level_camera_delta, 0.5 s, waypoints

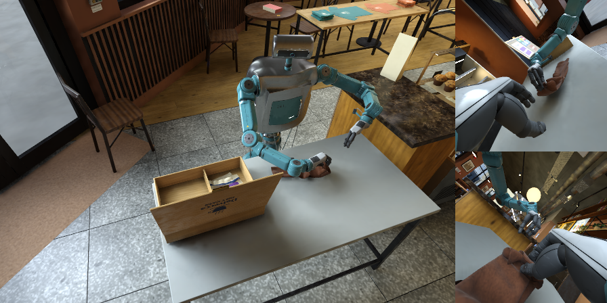R 514 1085 995, 65 71 25, 67 -70 26, 2, tips 17 35 125, 16 53 126, 4 51 126. L 650 1030 1090, -21 95 -22, 66 31 69, 45, tips 15 -17 124, 21 -77 125, 4 -77 125. Base. Camera 1162, -1 70 71, 100 2 0

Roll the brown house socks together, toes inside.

R514528508503491494498t501525490i503482493m500493496 L499500499500500500501t500501500i500500500m500500500 B500500500
